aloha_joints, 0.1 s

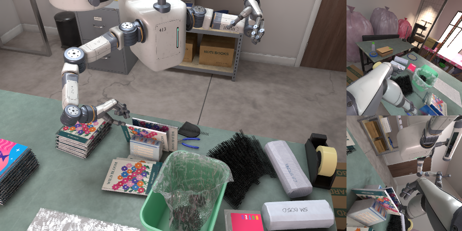R joints 81 77 -98 60 -22 106 23, 359 -351 197, 33 62 -71, -63 71 32, 18, tips 15 30 124, 24 63 125, 7 63 125, -10 40 66, -21 39 59. L joints 76 50 -19 113 84 -92 84, 433 126 483, 13 -79 -60, -98 -18 3, 96, tips 15 12 123, 21 -106 124, 4 -106 125, -13 -107 122, -28 -104 102. Torso joints 552. Camera 1192 -614 977, -64 38 -66, 50 86 0
[1.327, 0.868, -0.339, 1.973, 1.459, -1.602, 1.462, 1.00, 0.015, 0.012, 0.123, 0.021, -0.106, 0.124, 0.004, -0.106, 0.125, -0.013, -0.107, 0.122, -0.028, -0.104, 0.102, 1.418, 1.346, -1.709, 1.042, -0.386, 1.859, 0.406, 0.19, 0.015, 0.030, 0.124, 0.024, 0.063, 0.125, 0.007, 0.063, 0.125, -0.010, 0.040, 0.066, -0.021, 0.039, 0.059, 0.552]

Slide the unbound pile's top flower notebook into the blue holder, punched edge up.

[1.327, 0.869, -0.339, 1.973, 1.459, -1.602, 1.462, 1.00, 0.015, 0.012, 0.123, 0.021, -0.106, 0.124, 0.004, -0.106, 0.125, -0.013, -0.107, 0.122, -0.028, -0.104, 0.102, 1.431, 1.356, -1.706, 1.079, -0.401, 1.816, 0.442, 0.19, 0.015, 0.030, 0.124, 0.024, 0.063, 0.125, 0.007, 0.063, 0.125, -0.010, 0.040, 0.066, -0.021, 0.039, 0.059, 0.552]
